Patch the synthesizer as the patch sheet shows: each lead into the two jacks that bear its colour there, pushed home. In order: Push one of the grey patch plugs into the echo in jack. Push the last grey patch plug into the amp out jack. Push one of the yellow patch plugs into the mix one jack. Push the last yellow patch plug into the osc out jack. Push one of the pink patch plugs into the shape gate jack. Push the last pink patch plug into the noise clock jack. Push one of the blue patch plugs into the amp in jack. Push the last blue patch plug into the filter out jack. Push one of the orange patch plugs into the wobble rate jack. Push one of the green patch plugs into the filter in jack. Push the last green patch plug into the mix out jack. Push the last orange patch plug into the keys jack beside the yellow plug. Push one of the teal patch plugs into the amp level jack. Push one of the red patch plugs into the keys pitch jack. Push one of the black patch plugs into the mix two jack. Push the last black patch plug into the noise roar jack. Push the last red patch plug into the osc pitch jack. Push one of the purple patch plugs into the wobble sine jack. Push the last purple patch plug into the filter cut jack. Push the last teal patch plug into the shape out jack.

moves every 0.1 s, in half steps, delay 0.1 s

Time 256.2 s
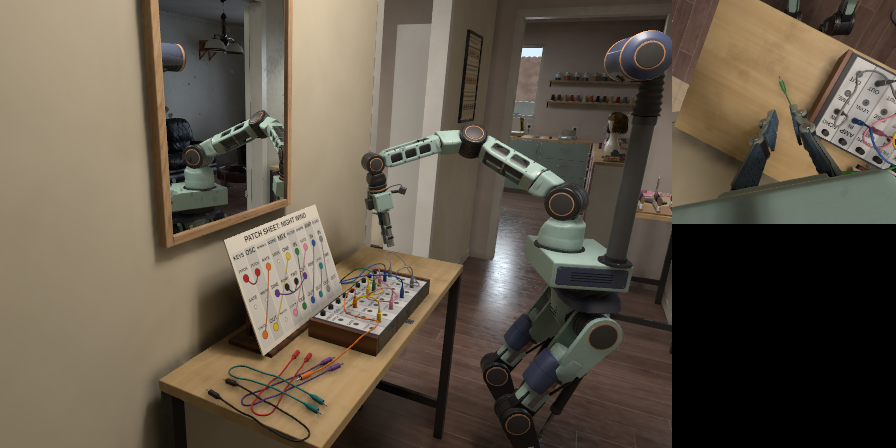C516 R550626646525597507524500403024e617539657

hold
R506514500500498494500
R515530501504496484500
R523550502507494477500
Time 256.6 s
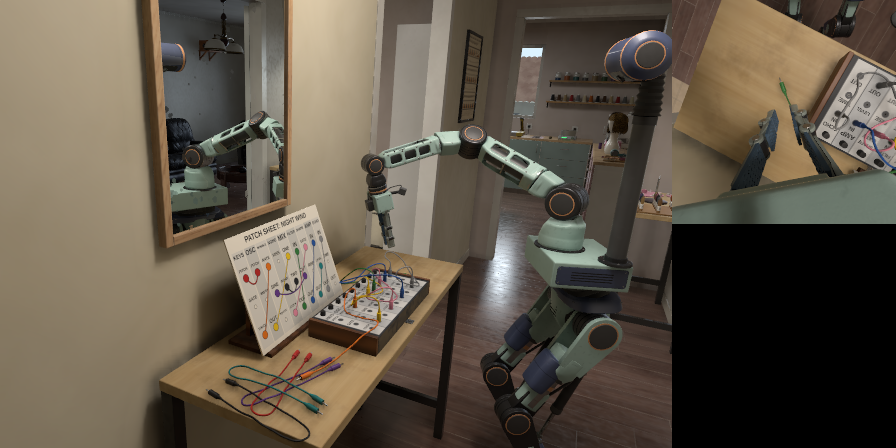C516 R552629647530595508526500403024e615542656

R529562503509492471500
R535568505510492468500
R533568504510492468500e458574471
R531564503509490471500
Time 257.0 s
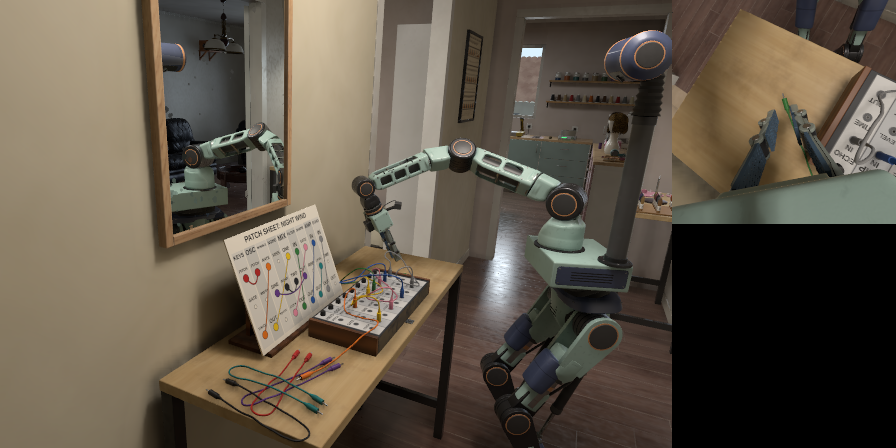C516 R558643647550585516531500405024e605555650

R528562504507492475500
R516550502506494485500
R508540501503498493500
R502528501
